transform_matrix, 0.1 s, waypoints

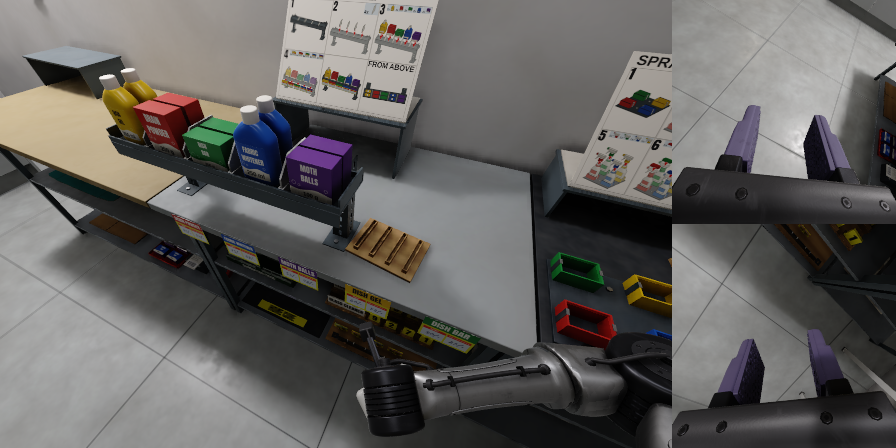R 383 -76 760, 28 -11 -95, 51 -83 24, 44. L 131 758 802, 6 88 -46, 99 1 13, 44. Base. Head 6 46. Camera 241 8 1349, 69 7 -72, 10 -100 0
right matrix: 0.817 0.507 0.276 0.383 0.551 -0.827 -0.110 -0.076 0.172 0.242 -0.955 0.760; gripper: 0.044
left matrix: -0.117 0.992 0.056 0.131 0.466 0.005 0.885 0.758 0.877 0.129 -0.463 0.802; gripper: 0.044
base: 0.000 0.000 0.000
head: 0.100 0.800

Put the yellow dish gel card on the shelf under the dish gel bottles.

right matrix: 0.762 0.551 0.341 0.388 0.573 -0.818 0.043 -0.071 0.302 0.163 -0.939 0.775; gripper: 0.028
left matrix: -0.124 0.990 0.064 0.130 0.468 0.001 0.884 0.758 0.875 0.139 -0.463 0.803
base: 0.000 0.000 0.001
head: 0.094 0.802
